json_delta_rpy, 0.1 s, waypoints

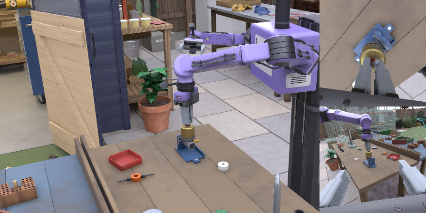R 397 -253 1060, 33 94 -7, 94 -33 11, 94. L 537 276 925, -1 0 -100, -71 -70 0, 12. Camera 822 1690 1543, -12 -93 -36, -99 15 -6

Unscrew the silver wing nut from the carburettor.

{"right": {"position": {"x": 0.3, "y": 0.5, "z": 0.0}, "rotation": {"roll": 0.0, "pitch": 0.0, "yaw": 0.1}}, "left": {"position": {"x": 0.3, "y": -0.3, "z": -0.2}, "rotation": {"roll": 0.0, "pitch": 0.0, "yaw": 46.9}, "grip": 0.00}}
